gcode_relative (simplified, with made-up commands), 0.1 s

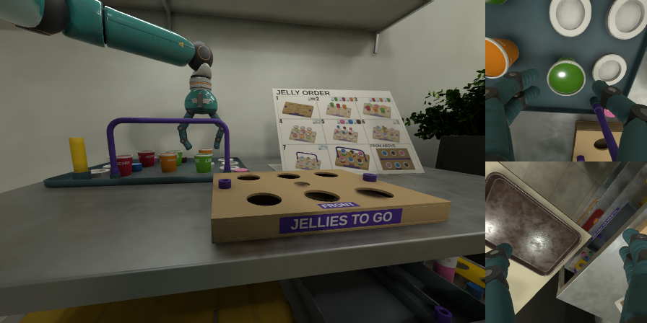R 418 -207 241, 0 0 -100, 0 100 0, 126, tips 0 -75 146, 12 74 147, -12 74 147. L 458 497 88, 0 0 -100, 78 -62 0, 63, tips 0 40 146, 12 -39 147, -12 -39 147. Base. Head 43 9. Camera 164 63 121, 72 67 -16, 68 -73 0

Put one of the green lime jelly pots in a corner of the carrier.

T2 G91 G1 X-0.9 Y-0.3 Z-9.3 A0.0 B0.0 C0.0 S62.8
